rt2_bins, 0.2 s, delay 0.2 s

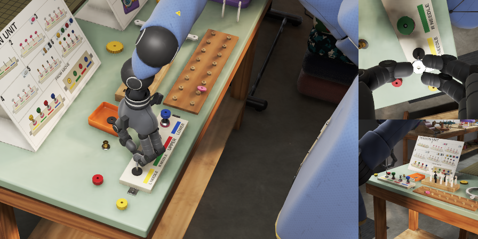R 538 237 948, 0 0 -100, -99 16 0, 11, tips 0 -19 159, 15 15 160, -15 15 160. Base. Camera -86 1071 2071, 37 -62 -69, -82 -56 6

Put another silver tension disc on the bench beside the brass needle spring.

0 147 130 134 128 128 140 255 128 128 128 128 128 128 128 128 128 128 128 128
